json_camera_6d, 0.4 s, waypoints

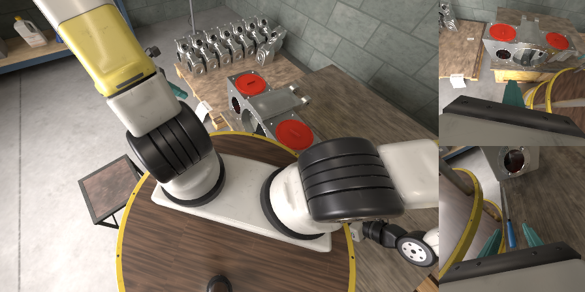R 417 256 706, -42 -4 91, 84 -39 37, 55. L -142 -203 712, 63 21 75, 31 81 -49, 0. Camera 1386, 0 -52 -86
{"right": {"position": [0.417, 0.256, 0.706], "rotation": [-0.335, -0.921, -0.199, 0.844, -0.387, 0.372], "gripper": 0.055}, "left": {"position": [-0.142, -0.203, 0.712], "rotation": [0.714, -0.540, -0.446, 0.311, 0.815, -0.490], "gripper": 0.000}}

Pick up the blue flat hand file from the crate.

{"right": {"position": [0.417, 0.264, 0.709], "rotation": [-0.328, -0.925, -0.191, 0.848, -0.378, 0.372], "gripper": 0.055}, "left": {"position": [-0.149, -0.202, 0.712], "rotation": [0.716, -0.540, -0.443, 0.311, 0.815, -0.489], "gripper": 0.000}}
